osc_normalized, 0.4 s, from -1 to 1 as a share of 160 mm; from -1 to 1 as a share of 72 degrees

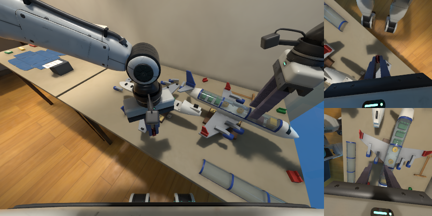R 383 -313 200, 0 0 -100, 87 -50 0, 45. L 350 33 115, 0 -1 -100, -34 94 -1, 13. Base. Head 0 49. Camera 148 0 475, 66 0 -75, 0 -100 0

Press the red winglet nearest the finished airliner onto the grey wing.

[0.000, 0.000, 0.000, 0.000, 0.000, 0.000, 0.29, 0.114, 0.219, 0.098, 0.000, -0.001, 0.425, 1.00, 0.000, 0.000, 0.000, 0.000, 0.000]
